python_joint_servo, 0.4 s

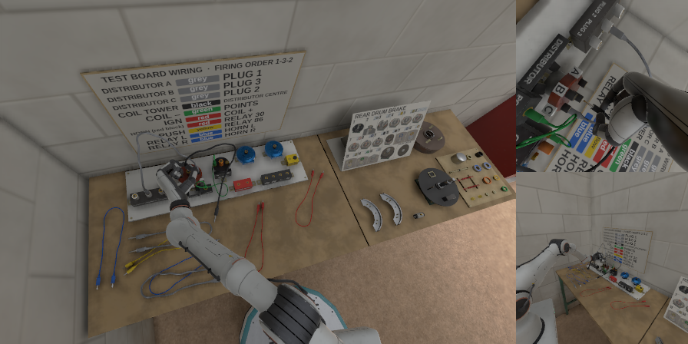R joints -47 63 65 -136 49 36, 805 513 159, 89 -42 -15, 42 91 -8, 0, tips 26 51 155, 26 80 156, 9 64 89, -14 62 79, -32 60 71. Torso joints 539. Base. Camera 360 365 989, 43 -14 -89, -9 -99 11
arm.servo_j([-0.823, 1.097, 1.135, -2.367, 0.858, 0.632])
arm.gripper.move(0.000)
arm.move_thumb(0.026, 0.051, 0.155)
arm.move_index(0.026, 0.080, 0.156)
arm.move_middle(0.009, 0.064, 0.089)
arm.move_ring(-0.014, 0.062, 0.079)
arm.move_little(-0.032, 0.060, 0.071)
torso.move(0.539)
base.move(0.000, 0.000, 0.000)

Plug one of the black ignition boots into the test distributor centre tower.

arm.servo_j([-0.824, 1.107, 1.131, -2.374, 0.863, 0.636])
arm.move_thumb(0.027, 0.060, 0.151)
arm.move_index(0.028, 0.069, 0.151)
arm.move_ring(-0.015, 0.062, 0.079)
arm.move_little(-0.031, 0.060, 0.071)
